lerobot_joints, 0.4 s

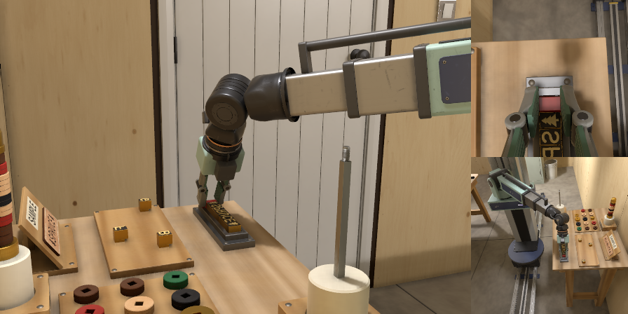R joints -48 81 75 71 -25 -61 -124, 566 444 822, 51 0 -86, 1 -100 0, 22. Torso joints 626. Base. Camera -354 719 1140, 91 -32 -24, -33 -94 0
{"j1.pos": -47.9, "j2.pos": 80.6, "j3.pos": 74.7, "j4.pos": 71.5, "j5.pos": -25.3, "j6.pos": -61.3, "j7.pos": -123.9, "grip.pos": 23, "t1.pos": 626.4, "forward.pos": 0.0, "left.pos": 0.0, "turn_left.pos": 0.0}

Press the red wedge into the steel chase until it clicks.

{"j1.pos": -47.7, "j2.pos": 80.5, "j3.pos": 75.6, "j4.pos": 72.3, "j5.pos": -24.6, "j6.pos": -61.7, "j7.pos": -124.4, "grip.pos": 0, "t1.pos": 625.0, "forward.pos": -0.2, "left.pos": 0.0, "turn_left.pos": 0.0}
